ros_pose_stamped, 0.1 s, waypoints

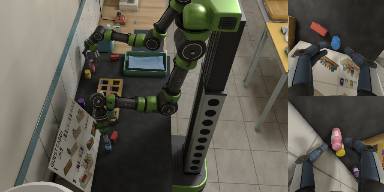R 649 -298 96, 6 16 -98, -92 39 0, 41, tips 0 -30 146, 12 29 147, -12 28 146. L 448 340 125, -9 -2 -100, -25 97 0, 43, tips 0 31 145, 12 -29 147, -12 -29 146. Base. Camera 234 1195 1416, 2 -67 -74, -100 -5 2
right_pose: {position: {x: 0.6489, y: -0.2984, z: 0.0964}, orientation: {x: -0.552, y: 0.829, z: 0.050, w: 0.072}}
right_gripper: {position: 0.0413}
right_thumb: {thumb_x: 0.0000, thumb_y: -0.0299, thumb_z: 0.1455}
right_index: {index_x: 0.0115, index_y: 0.0286, index_z: 0.1466}
right_middle: {middle_x: -0.0115, middle_y: 0.0283, middle_z: 0.1463}
left_pose: {position: {x: 0.4485, y: 0.3395, z: 0.1246}, orientation: {x: 0.126, y: -0.991, z: 0.006, w: 0.045}}
left_gripper: {position: 0.0428}
left_thumb: {thumb_x: 0.0000, thumb_y: 0.0306, thumb_z: 0.1452}
left_index: {index_x: 0.0115, index_y: -0.0293, index_z: 0.1467}
left_middle: {middle_x: -0.0115, middle_y: -0.0292, middle_z: 0.1462}
base: {forward: 0.0000, left: 0.0000, turn_left: 0.000}

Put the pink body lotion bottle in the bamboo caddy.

right_pose: {position: {x: 0.6488, y: -0.2985, z: 0.0944}, orientation: {x: -0.549, y: 0.831, z: 0.048, w: 0.071}}
right_gripper: {position: 0.0399}
right_thumb: {thumb_x: 0.0000, thumb_y: -0.0275, thumb_z: 0.1455}
right_index: {index_x: 0.0115, index_y: 0.0262, index_z: 0.1466}
right_middle: {middle_x: -0.0115, middle_y: 0.0264, middle_z: 0.1463}
left_pose: {position: {x: 0.4486, y: 0.3398, z: 0.1247}, orientation: {x: 0.124, y: -0.991, z: 0.005, w: 0.044}}
left_gripper: {position: 0.0430}
left_thumb: {thumb_x: 0.0000, thumb_y: 0.0292, thumb_z: 0.1461}
left_index: {index_x: 0.0115, index_y: -0.0292, index_z: 0.1467}
left_middle: {middle_x: -0.0115, middle_y: -0.0290, middle_z: 0.1462}
base: {forward: -0.0002, left: -0.0004, turn_left: 0.000}
